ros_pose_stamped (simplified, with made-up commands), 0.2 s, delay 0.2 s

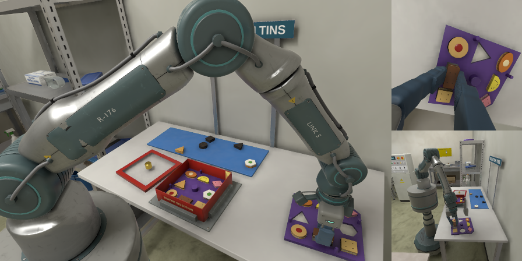R 332 -548 33, 14 -1 -99, 99 -10 14, 23. Base. Camera -177 -444 611, 80 37 -48, 36 -93 -11
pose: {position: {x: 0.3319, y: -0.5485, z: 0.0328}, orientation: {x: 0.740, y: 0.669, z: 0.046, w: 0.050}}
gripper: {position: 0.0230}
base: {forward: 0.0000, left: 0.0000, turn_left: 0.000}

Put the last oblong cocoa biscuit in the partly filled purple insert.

pose: {position: {x: 0.3313, y: -0.5482, z: 0.0231}, orientation: {x: 0.741, y: 0.668, z: 0.047, w: 0.050}}
gripper: {position: 0.0191}
base: {forward: -0.0002, left: 0.0003, turn_left: 0.000}
